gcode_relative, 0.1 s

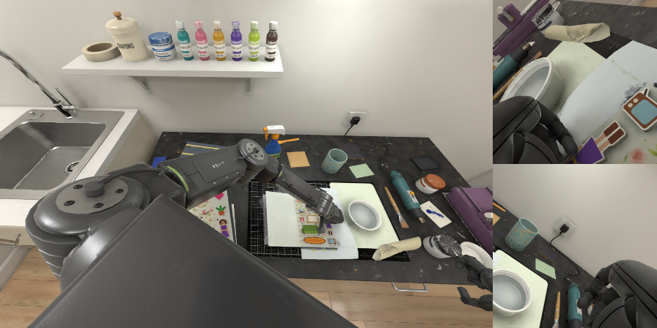R 377 -379 234, 28 9 -95, 91 28 30, 22, tips 14 15 90, 14 63 92, 6 37 62, -8 34 55, -18 33 50. L 455 -146 12, 1 0 -100, -50 87 0, 3, tips 15 -27 89, 16 -50 90, 6 -36 61, -8 -34 55, -18 -33 49. Base. Head 31 54. Camera 113 36 702, 50 30 -81, 52 -85 0

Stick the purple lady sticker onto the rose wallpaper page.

T1 G91 G1 X0.4 Y-0.3 Z-0.3 A0.0 B0.0 C0.0 S22.5
T2 G91 G1 X0.0 Y0.0 Z0.0 A0.0 B0.0 C0.0 S0.0
T2 M100 (little) -0.1 0.0 -0.9
